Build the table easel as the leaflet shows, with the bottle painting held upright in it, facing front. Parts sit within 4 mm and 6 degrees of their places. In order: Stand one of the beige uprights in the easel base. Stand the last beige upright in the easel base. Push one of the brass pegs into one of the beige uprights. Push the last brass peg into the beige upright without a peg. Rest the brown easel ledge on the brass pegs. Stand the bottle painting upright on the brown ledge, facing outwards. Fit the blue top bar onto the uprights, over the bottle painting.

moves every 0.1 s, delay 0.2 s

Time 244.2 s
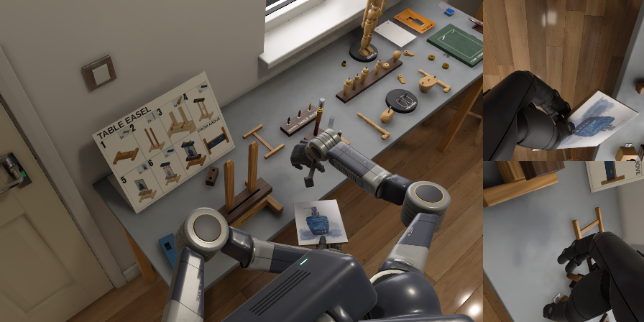C553 R557781463545586522418531548066t515506626i523590627m505583627r490541594l480537576e604711383 L557768390514537592500407537000t515460624i522446626m504447625r487449622l472449609e482694356

Rt500494498i499503499m500507498r501525502l495541497
Rm500504499r501510498l501516494
Rr501505499l501507496
hold
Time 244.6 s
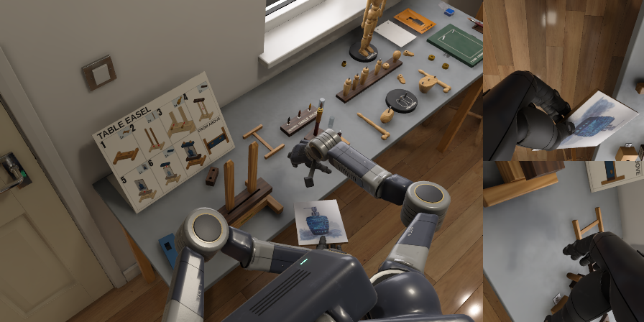C553 R557781463545586522418531548096t515489623i521604625m504605625r487602623l471599605e604711383 L557768390514537592500407537000t515460624i522446626m504447625r487449622l472449609e483694356

hold
hold
hold
Lt501461477m500507496r501506497
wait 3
